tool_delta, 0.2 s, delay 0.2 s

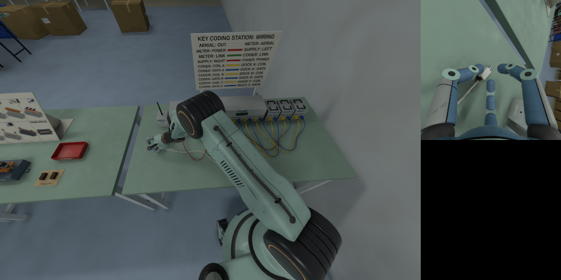R -347 725 447, -73 67 17, -13 -37 92, 30, tips 0 -23 146, 20 11 146, -20 11 147. Base. Head -11 56. Camera 767, 0 83 55, 100 0 0

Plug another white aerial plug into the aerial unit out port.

R496504507t500500500i500500500m501500500 B500500500
